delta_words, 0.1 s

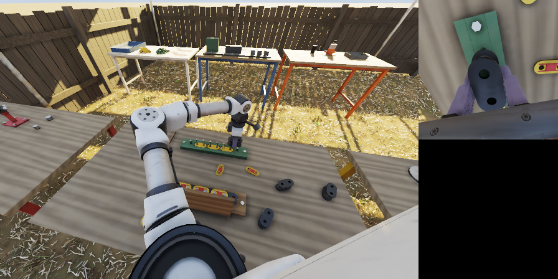R 133 524 504, 0 100 0, -21 0 -98, 36. Base. Camera 618, 0 71 71, 100 0 0

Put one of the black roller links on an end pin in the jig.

R right 3 down 8 away 5 tipaway 0 close 11 B500500500
